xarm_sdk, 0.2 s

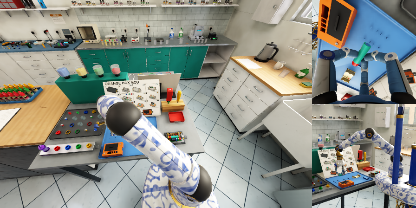R 397 381 68, -13 -1 -99, 99 0 -13, 10, tips 0 -23 133, 6 5 133, -6 6 132. Base. Camera 19 144 718, 68 -6 -73, -9 -100 0
arm.set_servo_cartesian([397.5, 381.1, 68.5, -172.4, 0.3, 90.2])
arm.set_gripper_position(62)
arm.move_thumb(0.0, -23.3, 133.1)
arm.move_index(5.6, 5.4, 133.0)
arm.move_middle(-6.5, 5.6, 132.1)
base.move(0.0, 0.0, 0.0)

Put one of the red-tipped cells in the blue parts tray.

arm.set_servo_cartesian([401.2, 417.4, 45.1, -174.5, -0.5, 89.7])
arm.set_gripper_position(0)
arm.move_thumb(0.0, -15.3, 129.1)
arm.move_index(0.5, -1.6, 127.9)
arm.move_middle(-0.6, 0.0, 127.0)
base.move(-0.1, 0.1, 0.0)
